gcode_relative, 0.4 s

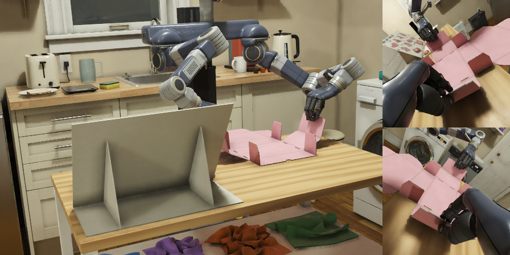R 492 -196 98, -8 25 -97, 3 97 25, 6, tips 15 33 124, 21 52 126, 4 56 125, -12 55 122, -28 55 109. L 498 202 98, -9 -25 -96, 1 97 -25, 7, tips 15 -33 124, 21 -54 126, 2 -56 124, -12 -56 122, -28 -53 109. Base. Camera 1920 -873 494, -90 37 -23, 39 92 -5

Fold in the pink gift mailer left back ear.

T1 G91 G1 X0.0 Y0.0 Z0.0 A0.0 B0.0 C0.0 S36.7
T1 M100 (thumb) -0.1 -7.3 0.3
T1 M100 (index) -0.1 12.1 0.0
T1 M100 (middle) 0.0 10.7 -0.3
T1 M100 (ring) -0.1 11.5 0.1
T1 M100 (little) 0.3 13.7 0.2
T2 G91 G1 X0.0 Y0.0 Z0.0 A0.0 B0.0 C0.0 S36.9
T2 M100 (thumb) 0.0 8.3 0.7
T2 M100 (index) -0.1 -9.9 0.1
T2 M100 (middle) 2.1 -12.1 1.1
T2 M100 (ring) -0.1 -11.9 -1.0
T2 M100 (little) 0.7 -12.9 0.2
